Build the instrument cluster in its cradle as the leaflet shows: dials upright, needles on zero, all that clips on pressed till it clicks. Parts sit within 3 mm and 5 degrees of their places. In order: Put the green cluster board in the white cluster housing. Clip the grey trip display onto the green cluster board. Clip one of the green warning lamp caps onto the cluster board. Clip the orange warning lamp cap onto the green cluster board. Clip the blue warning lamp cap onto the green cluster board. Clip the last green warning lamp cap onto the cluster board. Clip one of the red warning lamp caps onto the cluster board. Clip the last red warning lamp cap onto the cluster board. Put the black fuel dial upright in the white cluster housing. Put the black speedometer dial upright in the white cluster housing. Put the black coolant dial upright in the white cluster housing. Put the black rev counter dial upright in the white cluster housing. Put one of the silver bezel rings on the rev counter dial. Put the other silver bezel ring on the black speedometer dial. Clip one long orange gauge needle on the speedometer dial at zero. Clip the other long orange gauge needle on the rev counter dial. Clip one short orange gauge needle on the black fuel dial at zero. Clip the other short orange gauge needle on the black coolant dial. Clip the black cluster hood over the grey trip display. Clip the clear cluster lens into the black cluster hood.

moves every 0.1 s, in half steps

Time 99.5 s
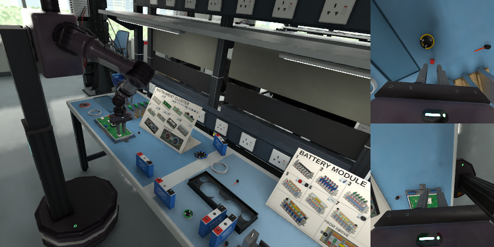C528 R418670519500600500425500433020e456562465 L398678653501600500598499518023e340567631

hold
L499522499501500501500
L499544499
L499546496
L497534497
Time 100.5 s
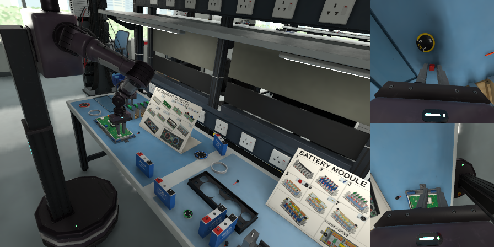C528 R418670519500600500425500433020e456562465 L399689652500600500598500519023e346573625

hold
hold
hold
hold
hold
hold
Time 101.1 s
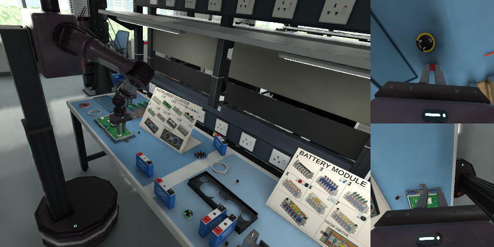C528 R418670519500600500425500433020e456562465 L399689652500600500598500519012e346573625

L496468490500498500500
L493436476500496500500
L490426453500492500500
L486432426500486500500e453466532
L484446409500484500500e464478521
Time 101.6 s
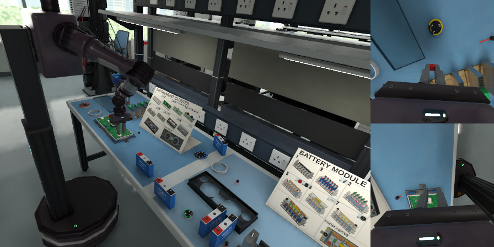C528 R418670519500600500425500433020e456562465 L397673640500600501596500527012e335565634

L484462401499484501500
L484478395497484500500
L485490394499484499500
L484496392500486500500
L484498392500486500500
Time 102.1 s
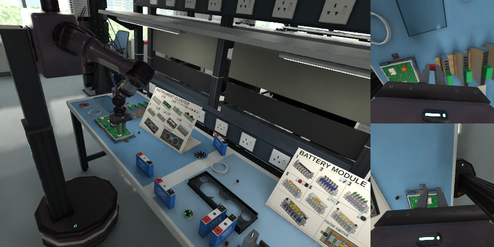C528 R418670519500600500425500433020e456562465 L393669611500600501591500541012e330567635

L483500394500486500500
L483500394499486501500e524524482
L485500394499486501500e531524478
L485500394500486500500e533528473
L483504394500486500500
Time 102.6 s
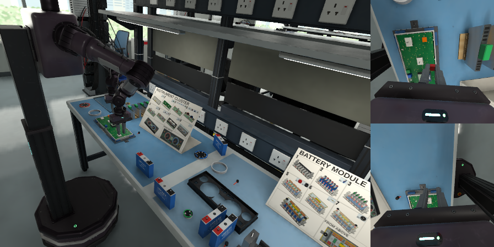C528 R418670519500600500425500433020e456562465 L389669582500600500585500553012e336574629

L484508395500484500500
R497498500 L484514398500482500500
L484520404499484499500
L487522424499486499500
L489520446500488500500
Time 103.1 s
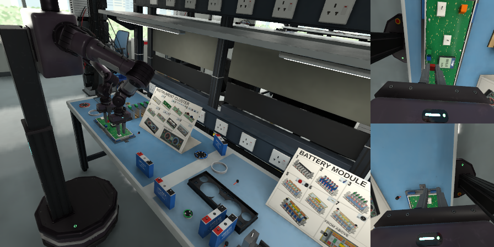C528 R418670519500600500425500433020e456562466 L385674557500600500576500565012e344585617

L493510470
L496502490
hold
L497500500
hold
hold
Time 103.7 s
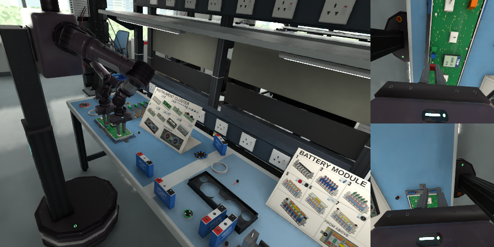C528 R418670519500600500425500433020e456562466 L385675555500600500575500566012e345587614

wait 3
L497500503
hold
hold
L497498500
hold
L500504500
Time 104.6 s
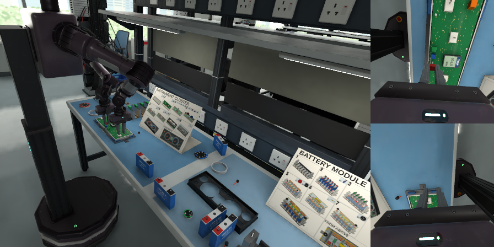C528 R418670519500600500425500433020e456562466 L385675555500600500575500566012e345587615

L500516500499498499500
L499524499
L497526500
L497522500
L499520501
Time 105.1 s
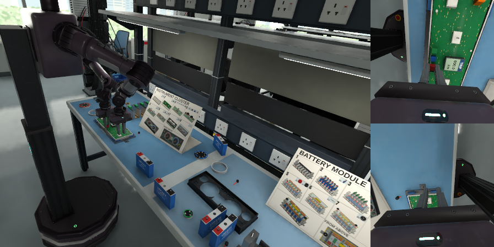C528 R418670519500600500425500433020e456562466 L385681555500600499575500567012e344589614

L499518499
L497516500
L497512500
hold
L497506500
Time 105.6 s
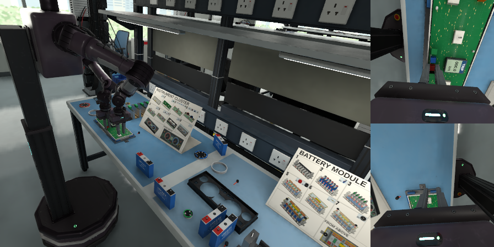C528 R418670519500600500425500433020e456562466 L385683555501600500575500567012e344589613

L497496500
L497490500e506494506
hold
hold
hold
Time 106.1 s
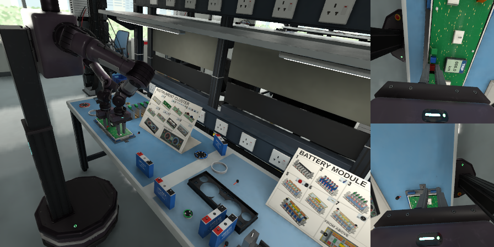C528 R418670519500600500425500433020e456562465 L385682555500600499575500567012e344589614

hold
hold
L497500500
L497504500500500500510
L497502500500500500508
hold
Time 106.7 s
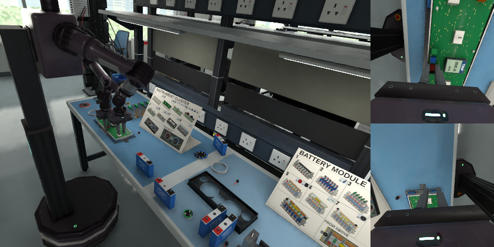C528 R418670519500600500425500433020e456562465 L385683555500600499574500567012e344589613

hold
hold
L499500501
L499496501
L497470500501502499500
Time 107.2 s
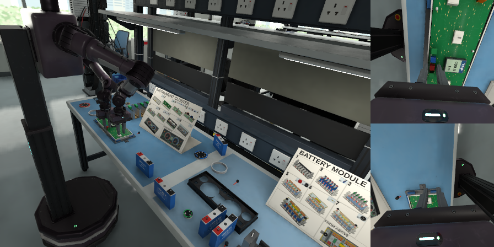C528 R418670519500600500425500433020e456562466 L385682555500600499575500567020e344589613

L497448506501504499510
L494454537500514500500
L491472571500522500516
L486488592500524500500
L485496599500522500521
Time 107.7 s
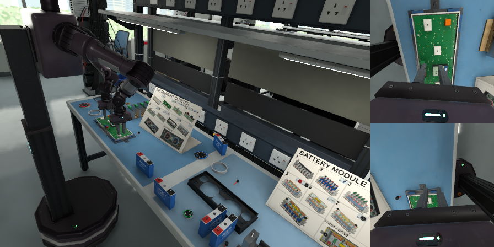C528 R418670519500600500425500433020e456562466 L383673571501600500585500553037e339582623

L485500599500520500500
L486500597500520500505e456458541
L486500597500520500500
L488500599500520500504
L486500600500520500500
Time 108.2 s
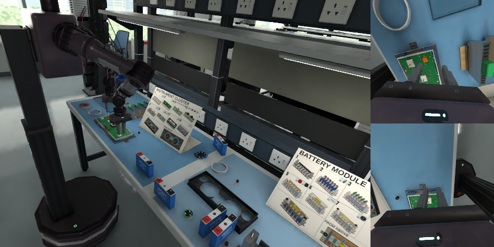C528 R418670519500600500425500433020e456562465 L380674598500600499593500536050e325571634

L485498599500518500500
L486498595501518499500
L488500590501518499500
L489500575500516500500
L492498555500512500500
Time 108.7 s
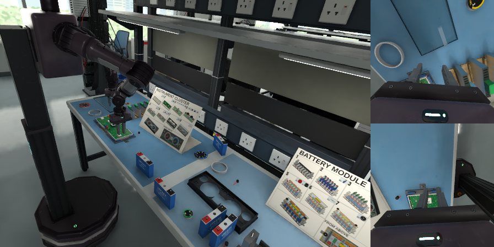C528 R418670519500600500425500433020e456562465 L377674622500600499598500520050e316564638

L496498530
Le507494501
hold
hold
hold
hold
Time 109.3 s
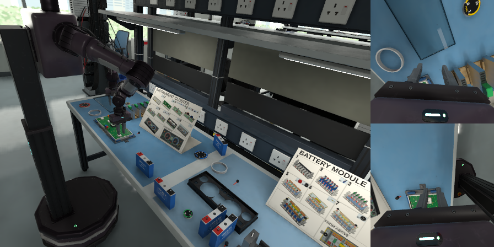C528 R418670519500600500425500433020e456562465 L377673625501600500598499519050e316562638

hold
L500500497
hold
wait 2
B503501500
B510506500
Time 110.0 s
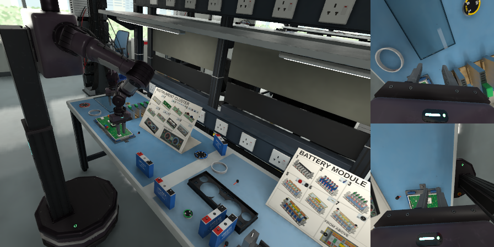C528 R418670519500600500425500433020e456562466 L377674625501600500598499519050e317563639

B520512500
B530517500
B538522500
L499502504 B542525500
B544526500
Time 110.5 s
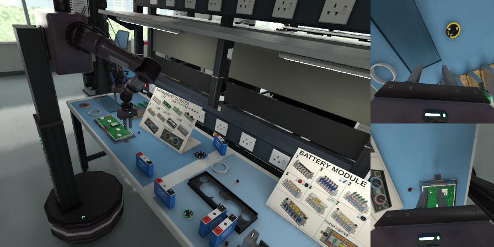C528 R425670538500600500425500433020e463562485 L384674644501600499598500519050e323563657

B542525500
B538523499
B532519499
B524514500
B514508500
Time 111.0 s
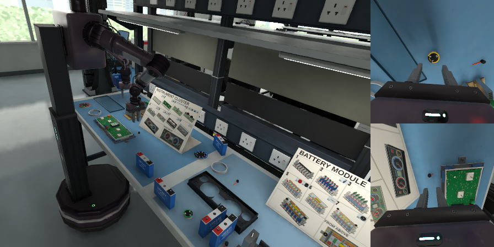C528 R431670560500600500425500433020e470562506 L391674665501600499598500519050e330562679

hold
hold
hold
hold
hold
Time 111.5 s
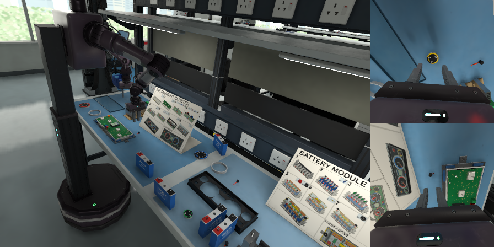C528 R431669560500600500425500434020e470562507 L391673665501600500598499519050e330563680

hold
hold
hold
hold
hold
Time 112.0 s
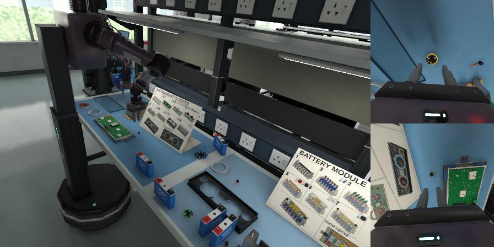C528 R432670561500600500425500434020e470562507 L391674666501600500598499519050e330563680

R498492533499494499500 L500518500
R499482568497486494500 L499536501501502501500
R498476592496482493500 L497528503
R498476600496480493500
R496474602496480493500 L497498497
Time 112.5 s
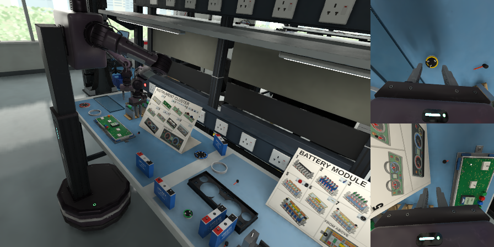C528 R432665579504600498434501425020e471565527 L391679667500600500598500518050e332565679

R495472600496480493500e486490617
R496472602494480494500e482464624
R501474600494480494503e475446623
R509476600496480493500e467454606
R520478598496484496500e461456592
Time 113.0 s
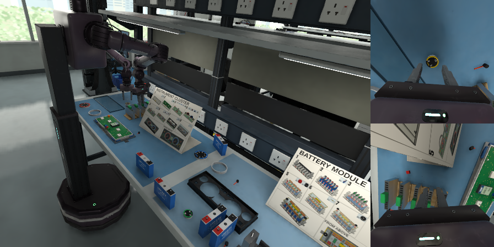C528 R432659608511599494450501413020e465557559 L391679666500600500598500518050e332565679

R543486589497490497500e467464566
R562498577500494497500
R569526553
R566552530
R558566493
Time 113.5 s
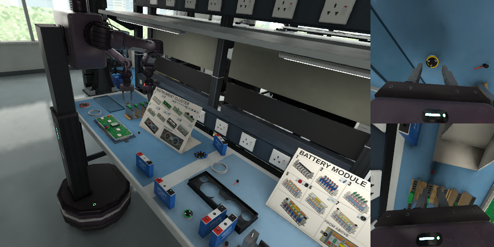C528 R448663627513599493455499411023e457555571 L391679666500600500598500518050e332565679

R547570462
R530564462
R513554479
R503530492
R499510496
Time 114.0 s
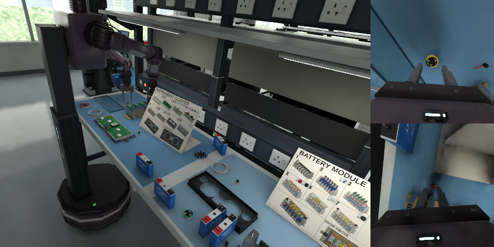C528 R455678621513599493455500411023e457563568 L391679666500600500598500518050e332565679

hold
hold
hold
hold
R500498497
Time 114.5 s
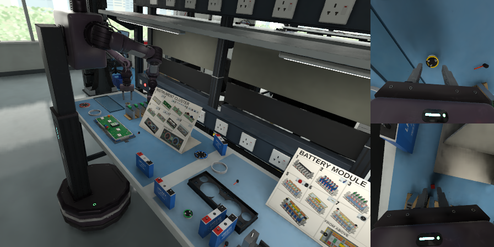C528 R455678621513599494455500411023e457563568 L391679666500600500598500518050e332565679

R501498496
L501498499
hold
hold
hold
R500522494501498501500
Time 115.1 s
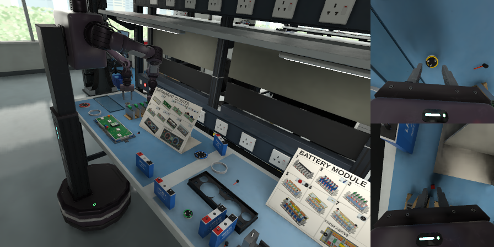C528 R455678621513599494455500411023e457563568 L391679666500600500598500518050e332565679

R499544493
R499546493
R500534497
R500518497500500500500
hold
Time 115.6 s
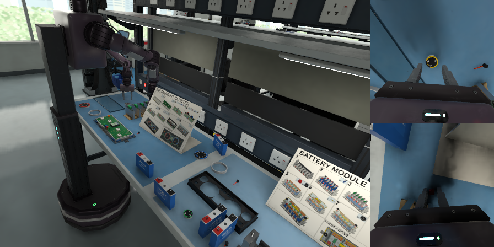C528 R455688620512599494456500410023e453570569 L391679666500600500598500518050e332565679

hold
R499498496500500500477
hold
R499498499
hold
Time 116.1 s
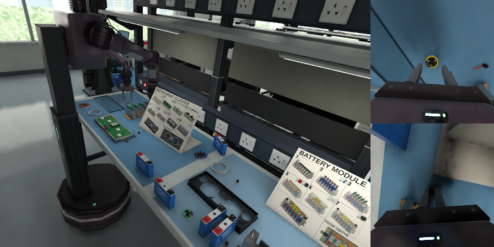C528 R455688620512599494456500410013e453570569 L391679666500600500598500518050e332565679

hold
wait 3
R499478499504500504500e513482496 L499498496
R497462497507500510500
R497470497507500516500
R496488499508500517500
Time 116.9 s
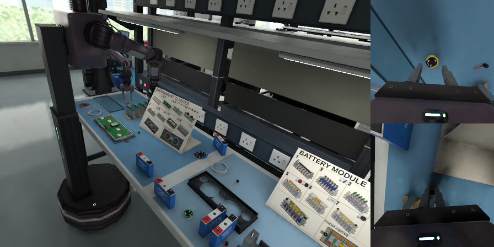C528 R455683620507600497456500410012e458565565 L391679666500600500598500518050e332565679

R496496499507500513500 L500498497500498500500
hold
hold
R499498499
hold
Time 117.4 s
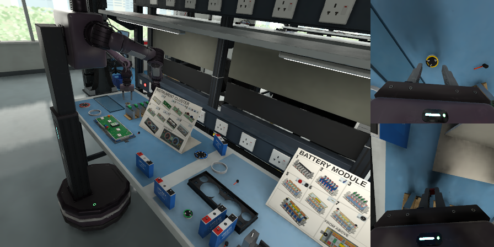C528 R454683620500600500455500410012e459565563 L391679666500600500598500519050e332565679

hold
L499522499500496500500
L497544500500492500500
L499546499
L500534497
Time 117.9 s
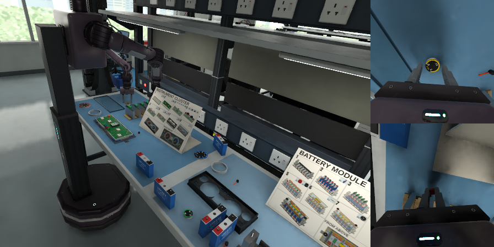C528 R454683620500600500455500410012e459565563 L391686666500600500597500522050e334569677

L500518497
hold
hold
L499498499501500499479
hold
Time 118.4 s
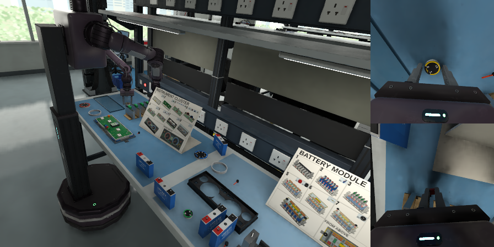C528 R454683620500600500455500410012e459565563 L391689666500600500597500522050e335570677

L499498499
hold
hold
hold
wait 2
R499472499 L497472486
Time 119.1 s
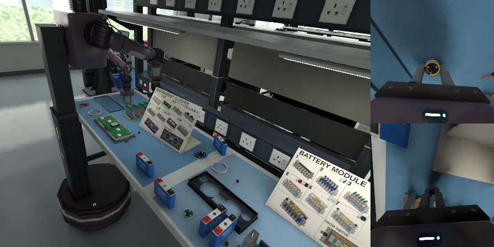C528 R454682620500600500455500410012e459565563 L391688666500600500597500522039e335570677

R496444501 L490446470
R489432508 L481444443501502501500
R479436515 L472454418
R470446527 L470458409499502501500e496492504
R463456534 L468458411499502501500
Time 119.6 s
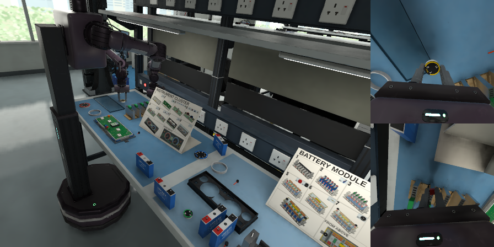C528 R449666626500600501455501410012e462557563 L385674647500600500598500521039e329566679

R452464531e481484535 L470458412
R442470518 L471462413500504500500
R436476495500506500500 L477468428
R430480474500514500500 L482476445
R428486456500522500500 L490486470
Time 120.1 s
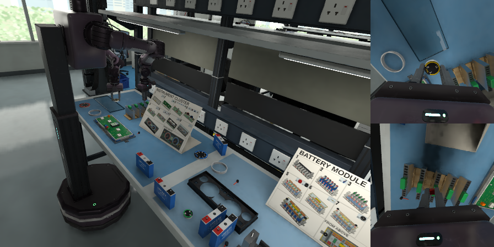C528 R432659626500600500449501414012e460555567 L378666629500600500598500519039e331567678

R427490443500528500500
R427494437500532500500e507518482
R430496434499534501500e503518486 L501500499
R441496443499530501500e501516490
R457496456500522500500
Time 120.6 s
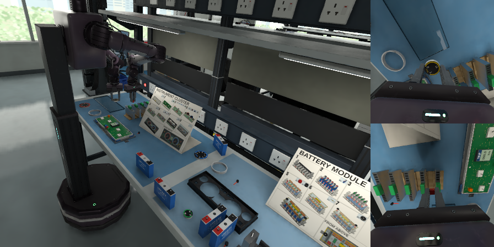C528 R415658611500600500428500431012e462560562 L378666629500600500598500519039e331568678

R478498474500512500500
hold
hold
R499498499
hold
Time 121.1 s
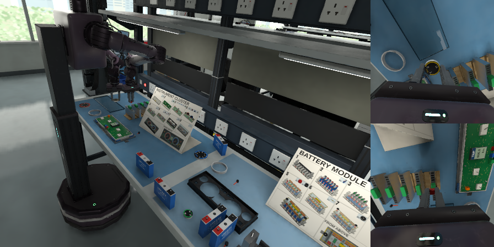C528 R412657608500600500424500435012e462561562 L378666629500600500598500519039e331568678

B496495500
B490485500
L499498493501500501500 B483474500
B476465500
B470458500
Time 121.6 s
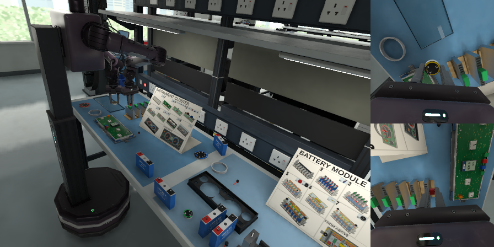C528 R414657593500600500424500434012e464561549 L380666614499600500598501519039e334568666

B467452501
B465449501
B465449500
B466451500
B469454500
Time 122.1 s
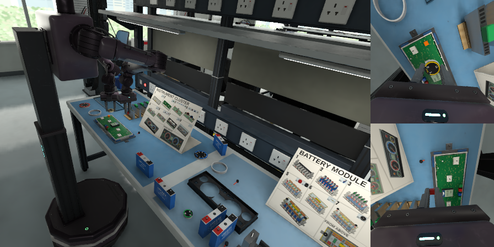C528 R417657560500600500425500434012e467561517 L384666580499600500598501519039e336568633

B472459500
B477467500
B483477501
B491487500
hold
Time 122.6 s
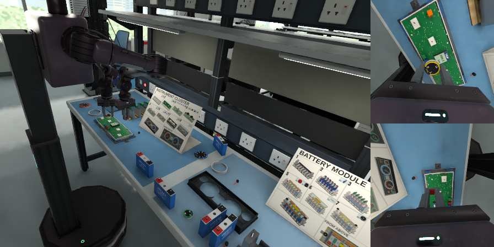C528 R419657543500600501425501434012e469561497 L386666563499600501598501519039e339568613

hold
hold
hold
hold
hold
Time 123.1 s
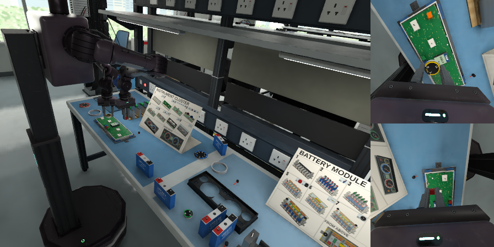C528 R419657544500600500425500434012e469561497 L385666564499600500598500519039e339568613

hold
hold
hold
hold
R500522497496500496500 L481500521
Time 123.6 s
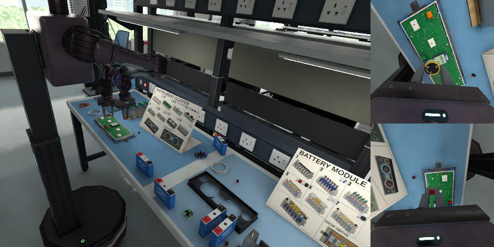C528 R419658544501600500425500434012e469561497 L385666564499600500598500519039e339568613

R501546496493500493500 L463502545
R499558496490500490500 L450504560499500499500
R500558497490500490500 L446504565
R501550496492500491500 L454502556
R501538496494500494500 L467502541
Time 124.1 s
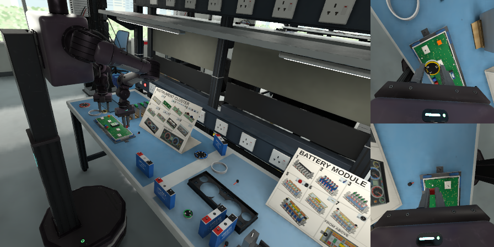C528 R419672544508599491425500434012e461568504 L373667579500600500598500519039e319560615

R503520494497500497500 L483500520
R503506497
hold
hold
hold
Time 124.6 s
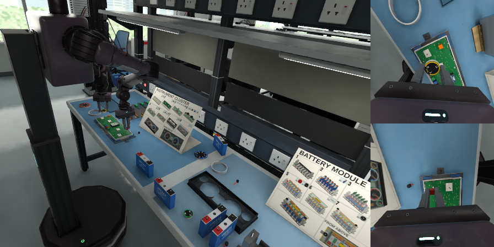C528 R420675543509599490425500434012e459570505 L371667582500600500598500519039e316559614

hold
hold
R499510496
R499522493499502501500
R499526493
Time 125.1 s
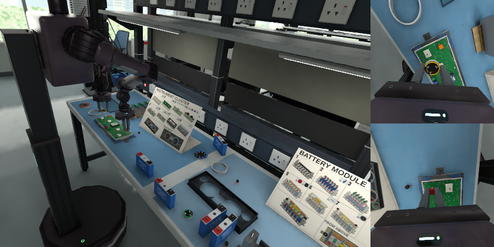C528 R420678543508599489424499435012e458571505 L371667582500600500598500519039e316559614

R499524496
R499522499501500499500
R499518499
R500516497
R500514497
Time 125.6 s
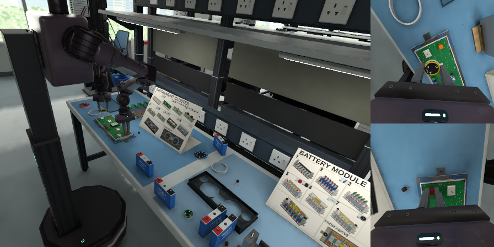C528 R420683543509599489424500435012e456574505 L371667582500600500598500519039e316559614

R500512497
hold
R500502497e499496504
R500492497
hold
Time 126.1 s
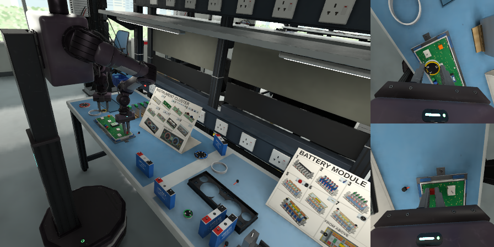C528 R420683543509599489424500435012e456573506 L371667582500600500598500519039e316559614

hold
hold
hold
hold
R500500497
R500504497500500500510
